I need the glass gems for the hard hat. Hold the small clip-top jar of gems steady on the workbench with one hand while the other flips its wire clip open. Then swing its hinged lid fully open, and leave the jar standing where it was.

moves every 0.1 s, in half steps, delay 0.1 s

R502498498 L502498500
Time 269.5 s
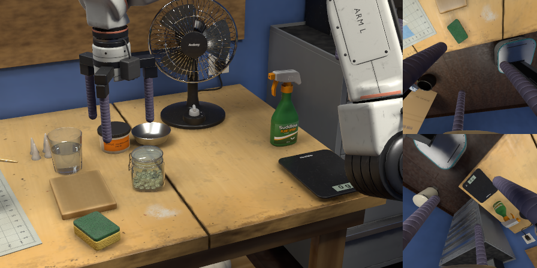C526 R591596548500600500408500462116e689540555 L462616499500600500592500538116e554523479

R496506502494506504500 L505512524500506502500
R484520506486518510500 L509532562500516506500
R476530513480524512500 L512546588498522508500
R476532513478526512500 L510550594498524510500
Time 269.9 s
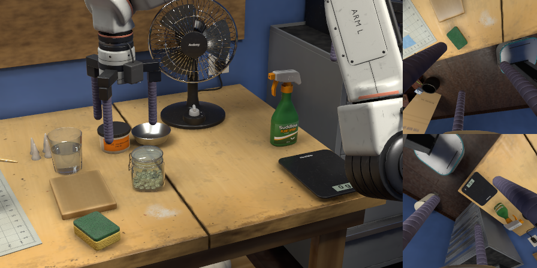C526 R588599549495600493405493470116e689543558 L463621508498600500595502531116e554524481

R474530511478526514500 L508550592500524510500e501530552
R474528507478524514500 L510548588500522510500e501532554
R474526509478524514500 L512546588500522508500e499532550
R474526511478526514500 L510548590502524508500e495536548
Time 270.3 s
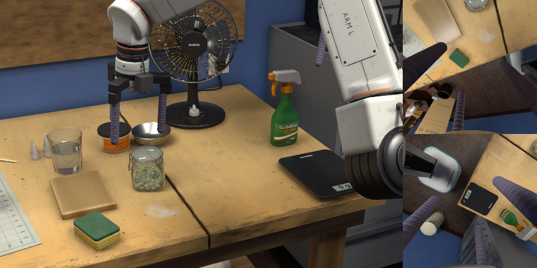C526 R582606551483596478402481491116e691553566 L465633529491600499599509513116e555530492

R474528513478526514500 L510548592502524510500
R474528513478524514500 L510548592500522510500
R474526511480524514500 L510546590500522508500
R472526511480526514500 L510546588500522508500
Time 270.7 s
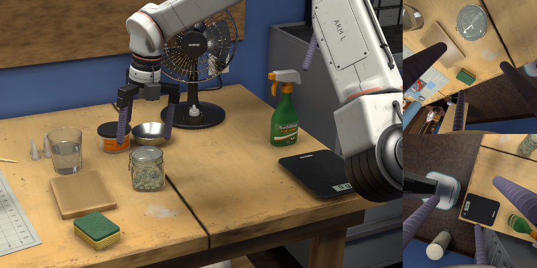C526 R576613555468589468405471515116e694564572 L467644550485599501599515495116e554538503

R472526511478526514500 L508540576500520508500
R474528513478524514500 L507534564502516508500
R472526513478524514500 L505520540502512506500
R472524513480526514500 L502504514
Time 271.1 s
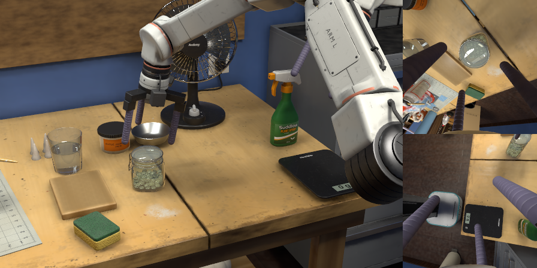C526 R569619558452579462414466538116e697574576 L468653566480598503596521482116e553547511

R474526513480526514500 Le500510508
R474526513478526514500
R472526515478526514500
R472526517480524514500
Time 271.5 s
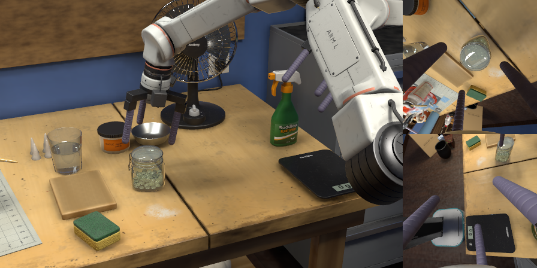C526 R563625561437567461427466559116e701585579 L468654567479598504596521480116e554548512

R472526515478524514500
R472524515478526514500
R474524517480526514500 L502498498
R474524517480526514500
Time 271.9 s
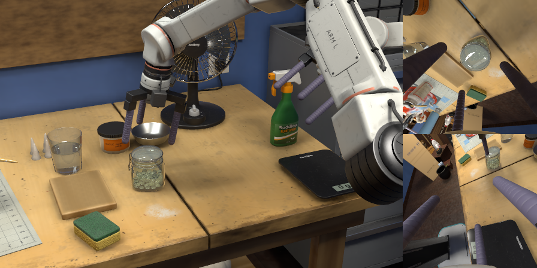C526 R556631565423553465444470577116e703595580 L468654567479598504596521480116e554548512

R474526517478526512500
R474526517478526512500
R474526519480524514500e494532502
R474526519480524514500e492528502
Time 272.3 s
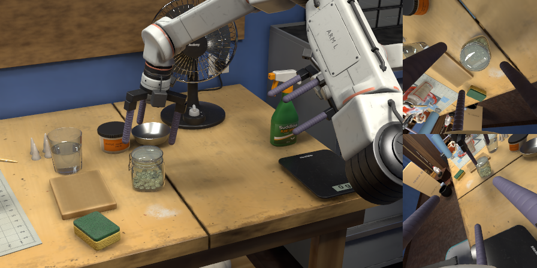C526 R550637569412540473463480591116e704604581 L468654567479598504596521480116e554548512

R474526519478526514500e490528500
R474526517478526514500e484522502
R474524519480526514500e482514502
R476528519480526512500e474504505
